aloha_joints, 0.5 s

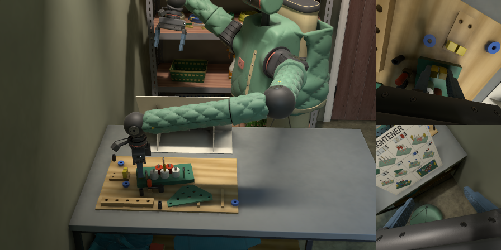R joints 139 41 -102 127 -67 67 -135, 550 -21 329, 33 27 -90, 64 -77 0, 110. L joints 113 49 -120 86 106 -79 12, 873 410 48, 0 0 -100, -32 -95 0, 33. Torso joints 445. Base. Camera 1322 1781 1140, -36 -77 -53, -90 44 -2
[1.970, 0.864, -2.087, 1.497, 1.842, -1.383, 0.213, 0.30, 2.421, 0.712, -1.787, 2.224, -1.176, 1.166, -2.350, 1.00, 0.445, 0.000, 0.000, 0.000]

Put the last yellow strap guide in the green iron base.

[1.992, 0.837, -2.048, 1.458, 1.858, -1.446, 0.150, 0.43, 2.422, 0.714, -1.787, 2.225, -1.176, 1.165, -2.350, 1.00, 0.445, 0.000, 0.000, 0.000]
